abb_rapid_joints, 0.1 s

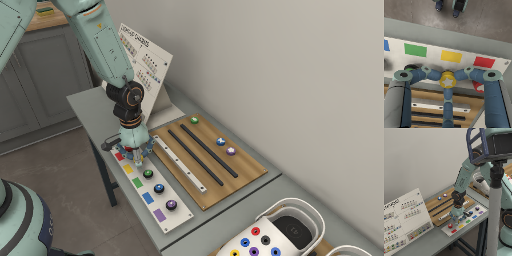R joints -17 32 127 -8 14 -55, 346 113 17, 0 0 -100, 19 98 0, 28, tips 0 -22 132, 19 10 132, -18 11 133. Torso joints 287. Base. Camera 240 -521 640, 33 71 -63, 90 -43 -2
MoveAbsJ [-16.8,31.6,127.3,-7.8,14.4,-54.8], vmax, fine, tool0;
g_MoveTo 27.5;
Set_thumb [0.0,-22.3,131.8];
Set_index [19.0,10.0,132.5];
Set_middle [-18.5,11.0,132.8];
Set_torso [287.3];
Set_base [0.0,0.0,0.0];

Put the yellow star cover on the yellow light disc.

MoveAbsJ [-16.8,31.6,127.3,-7.8,14.4,-54.7], vmax, fine, tool0;
g_MoveTo 23.8;
Set_thumb [0.0,-21.7,131.5];
Set_index [17.0,10.0,132.0];
Set_middle [-16.0,10.3,131.9];
